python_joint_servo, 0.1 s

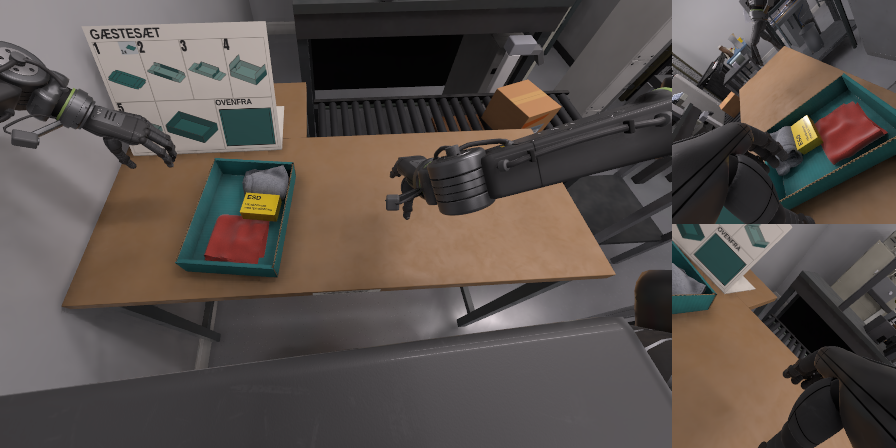R joints 112 53 -134 140 32 -67 104, 425 -172 952, 7 0 -100, 100 3 7, 81, tips 13 -9 104, 18 86 105, 3 88 106, -11 89 102, -23 85 87. L joints 103 54 -121 71 -37 69 90, 539 312 977, 0 0 -100, 0 100 0, 60, tips 13 -3 104, 18 -76 105, 3 -76 105, -11 -75 103, -23 -74 92. Torso joints 742. Base. Head -7 60. Camera 120 -7 1395, 49 -6 -87, -12 -99 0
right.servo_j([1.947, 0.927, -2.333, 2.452, 0.563, -1.163, 1.811])
right.gripper.move(0.081)
right.move_thumb(0.013, -0.009, 0.104)
right.move_index(0.018, 0.086, 0.105)
right.move_middle(0.003, 0.088, 0.106)
right.move_ring(-0.011, 0.089, 0.102)
right.move_little(-0.023, 0.085, 0.087)
left.servo_j([1.796, 0.945, -2.111, 1.244, -0.645, 1.204, 1.566])
left.gripper.move(0.060)
left.move_thumb(0.013, -0.003, 0.104)
left.move_index(0.018, -0.076, 0.105)
left.move_middle(0.003, -0.076, 0.105)
left.move_ring(-0.011, -0.075, 0.103)
left.move_little(-0.023, -0.074, 0.092)
torso.move(0.742)
base.move(0.000, 0.000, 0.000)
head.move(-0.119, 1.050)

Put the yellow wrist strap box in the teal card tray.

finish()
